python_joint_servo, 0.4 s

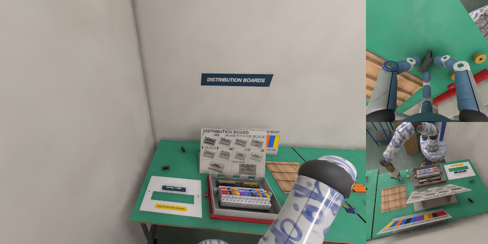R joints 42 48 -20 76 18 58 -164, 395 -453 39, 1 0 -100, -17 99 0, 34, tips 0 -25 146, 21 12 147, -22 12 146. Torso joints 522. Base. Camera 30 158 721, 86 6 -51, 7 -100 0
arm.servo_j([0.732, 0.845, -0.344, 1.328, 0.311, 1.014, -2.870])
arm.gripper.move(0.034)
arm.move_thumb(0.000, -0.025, 0.146)
arm.move_index(0.021, 0.012, 0.147)
arm.move_middle(-0.022, 0.012, 0.146)
torso.move(0.522)
base.move(0.000, 0.000, 0.000)

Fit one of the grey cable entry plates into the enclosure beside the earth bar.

arm.servo_j([0.739, 0.852, -0.331, 1.336, 0.306, 0.993, -2.867])
arm.gripper.move(0.017)
arm.move_thumb(0.000, -0.017, 0.146)
arm.move_index(0.014, 0.008, 0.145)
arm.move_middle(-0.015, 0.009, 0.145)
